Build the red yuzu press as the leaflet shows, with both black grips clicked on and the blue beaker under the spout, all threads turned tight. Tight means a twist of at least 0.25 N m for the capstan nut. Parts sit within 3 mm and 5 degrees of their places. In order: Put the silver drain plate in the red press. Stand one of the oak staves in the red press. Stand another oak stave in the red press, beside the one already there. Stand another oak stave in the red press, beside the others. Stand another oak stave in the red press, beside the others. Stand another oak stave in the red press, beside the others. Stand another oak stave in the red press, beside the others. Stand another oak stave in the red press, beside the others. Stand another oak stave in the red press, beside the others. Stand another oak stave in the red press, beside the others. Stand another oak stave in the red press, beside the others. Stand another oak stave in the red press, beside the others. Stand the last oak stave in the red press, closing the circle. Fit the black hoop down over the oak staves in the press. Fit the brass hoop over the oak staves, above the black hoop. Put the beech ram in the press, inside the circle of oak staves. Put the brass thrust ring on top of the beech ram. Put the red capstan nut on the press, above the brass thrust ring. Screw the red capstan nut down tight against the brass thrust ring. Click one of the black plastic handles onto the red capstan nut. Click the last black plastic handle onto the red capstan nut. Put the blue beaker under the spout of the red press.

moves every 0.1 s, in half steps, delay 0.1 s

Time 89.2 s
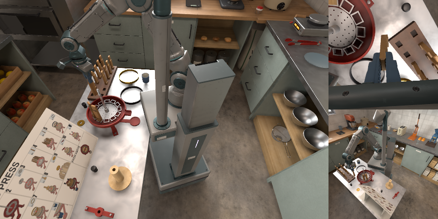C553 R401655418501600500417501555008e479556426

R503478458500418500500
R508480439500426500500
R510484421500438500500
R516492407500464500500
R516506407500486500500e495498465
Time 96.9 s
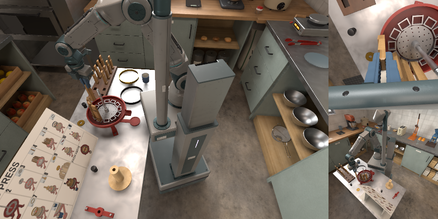C553 R402654404500600500595500468008e479555403

R517504463
hold
R503500497
hold
R500500500
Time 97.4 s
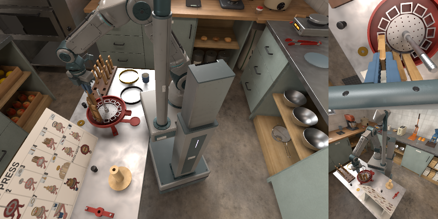C553 R406655398501600500594499467008e483553400

R500508500e495502491
R500526500
R501536498
R502534501
R502522501
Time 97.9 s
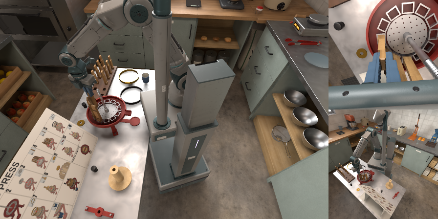C553 R406660398500600500594500467008e480554399

R500510500
hold
hold
R500502500500500500520
hold
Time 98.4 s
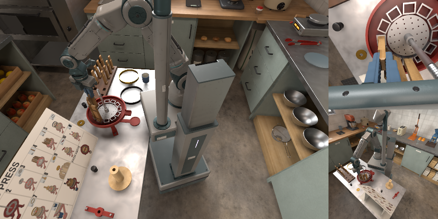C553 R406662398501600500594499467008e479555399

hold
hold
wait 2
R502470501
R502446504
R499450527500498500500
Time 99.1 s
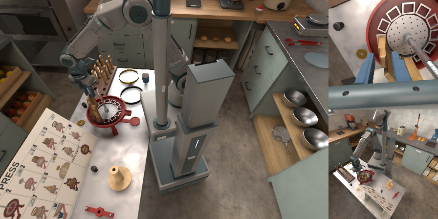C553 R406658398501600500594499467028e480554399

R496472553500494500500
R492502576500492500500
R492524589500490500500
R492534596500490500500
R492536599500490500500
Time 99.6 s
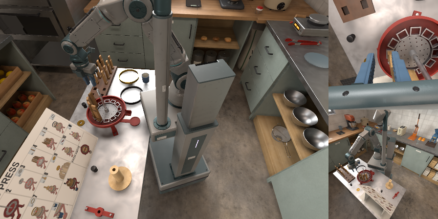C553 R404657415500600500596499473028e480554405

R493534597500488500500
R493536597500488500500
R492536596500490500500
R493534597502490501500
R492534596502490501500
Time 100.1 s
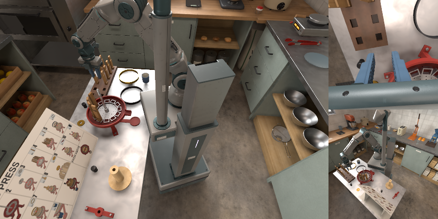C553 R401666441501600499599499483028e471559415

R493536595500490500500
R494544590500490500500
R494550577500490500500
R498550544e473532524
R499542514
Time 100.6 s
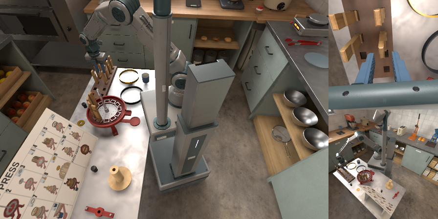C553 R399678464501600499600499492028e463568429

R500524500
hold
hold
hold
R500500500502500501472
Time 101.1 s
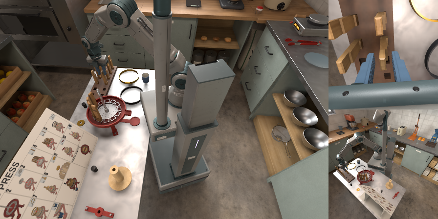C553 R399682465500600499600499492028e460571430

hold
hold
hold
R501496498
R501474498500498500500
R502452491500490500500
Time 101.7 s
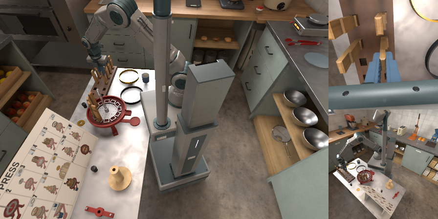C553 R399682465500600500600500492008e460570429

R505450468500464500500
R509458441498436499500
R512464428498420499500
R514464422498414499500
R514466422500412500500
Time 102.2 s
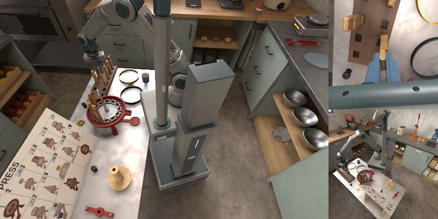C553 R401671454500600500594500533008e468563426

R513466420500412500500
R513466420498410499500
R514464422498410499500
R514464422500412500500
R514464422500412500500
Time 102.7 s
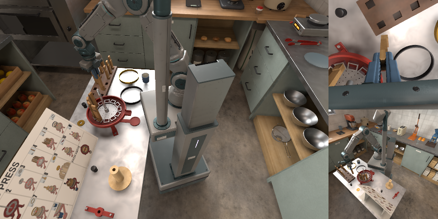C553 R405661433500600499539500592008e479555422

R513466420500412500500
R513466420498412499500
R514468422498412499500
R514474426500416500500
R509500448500442500500
